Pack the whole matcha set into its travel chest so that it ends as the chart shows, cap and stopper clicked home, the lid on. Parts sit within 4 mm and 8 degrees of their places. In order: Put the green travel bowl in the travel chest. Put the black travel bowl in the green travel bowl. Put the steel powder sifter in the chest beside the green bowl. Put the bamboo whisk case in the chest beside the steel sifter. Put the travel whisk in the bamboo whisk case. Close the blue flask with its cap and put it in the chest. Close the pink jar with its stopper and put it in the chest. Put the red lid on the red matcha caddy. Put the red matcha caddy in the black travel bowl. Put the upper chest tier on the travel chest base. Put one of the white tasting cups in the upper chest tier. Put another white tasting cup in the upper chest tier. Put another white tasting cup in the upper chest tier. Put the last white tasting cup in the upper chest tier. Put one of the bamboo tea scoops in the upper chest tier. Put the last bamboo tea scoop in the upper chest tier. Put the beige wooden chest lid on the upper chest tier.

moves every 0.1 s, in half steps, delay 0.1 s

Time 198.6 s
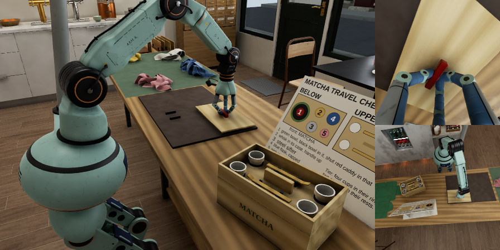C528 R535635536497600499593503537009t500483645i505509641m495509642e481519496

R500448500
R500448500
R500458500
R500474500
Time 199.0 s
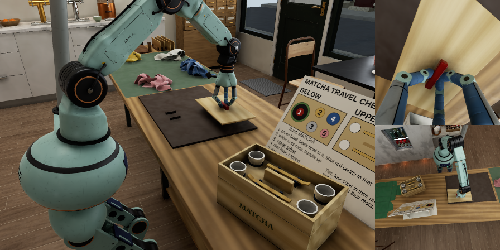C528 R535625536498600499593503538009t500483645i505509641m495509642e478514494

hold
R500498500
hold
hold
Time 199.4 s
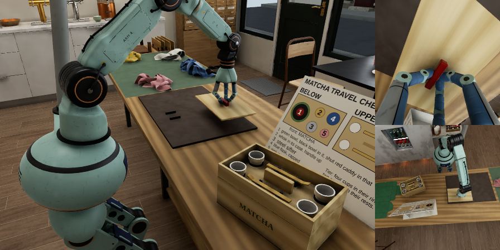C528 R535623536497600499593503538009t500483645i505509641m495509642e478513494

R500474500
R500446500
R501424494
R502416479
